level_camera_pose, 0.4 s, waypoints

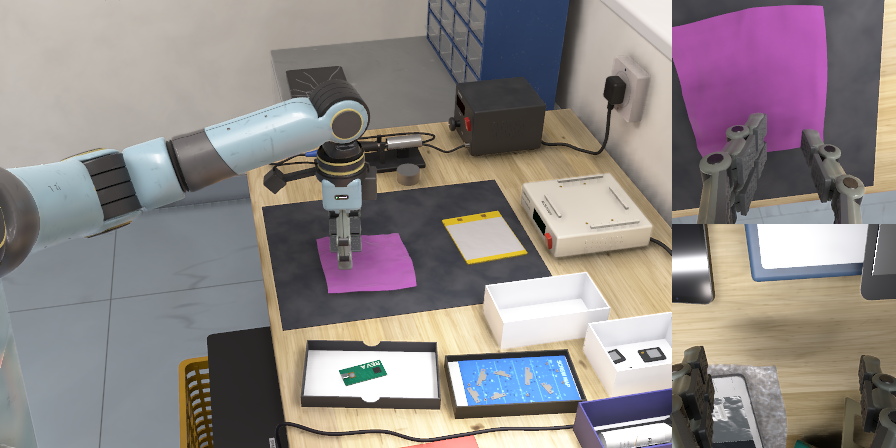R 309 706 134, -4 100 -1, 14 0 -99, 104. L -5 738 937, 2 100 -2, -2 -2 -100, 30. Camera 781, -2 59 81, 100 3 0
R577677283496600499514500401104 L499685484502600498498498400030

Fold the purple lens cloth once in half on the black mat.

L498685490500600500512500401030
